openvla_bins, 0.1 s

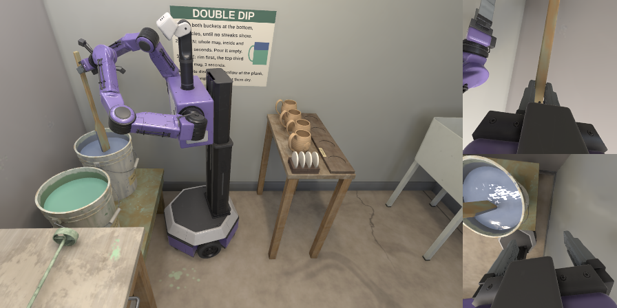R -714 -367 1533, -5 80 60, -32 -58 75, 94. L -709 -403 1221, -81 10 58, -46 51 -72, 21. Base. Camera 1629, 5 -80 -60

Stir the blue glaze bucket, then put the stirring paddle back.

128 128 128 128 128 128 255 129 114 119 127 131 130 1 128 128 128
